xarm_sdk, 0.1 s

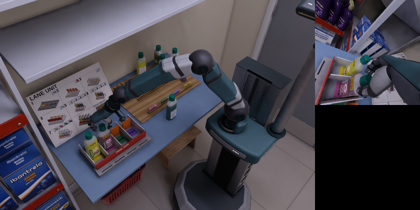R 554 -397 1035, -5 -6 -100, 83 -56 -1, 47, tips 15 16 125, 21 78 125, 4 78 125. Base. Camera 897 355 2022, -47 -50 -72, -74 68 1
arm.set_servo_cartesian([554.2, -396.7, 1035.2, -179.7, 4.5, 56.3])
arm.set_gripper_position(416)
arm.move_thumb(15.4, 15.8, 124.5)
arm.move_index(20.9, 77.8, 125.3)
arm.move_middle(4.1, 77.9, 125.1)
base.move(0.0, 0.0, 0.0)

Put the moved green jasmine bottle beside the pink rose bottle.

arm.set_servo_cartesian([553.9, -397.0, 1049.6, -179.7, 4.2, 55.8])
arm.set_gripper_position(414)
arm.move_thumb(15.5, 15.9, 124.6)
arm.move_middle(4.1, 77.7, 125.0)
base.move(0.1, 0.0, 0.0)
